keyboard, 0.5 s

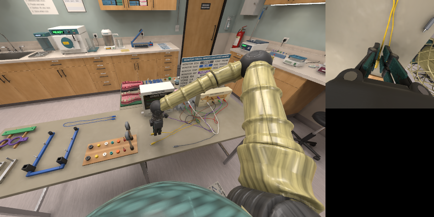R -40 643 466, -4 100 -1, 31 1 -95, 11. Base. Head -16 42. Camera 1516, 0 67 74, 100 0 0

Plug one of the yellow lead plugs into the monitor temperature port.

> d40 r15 w48 e30 x11
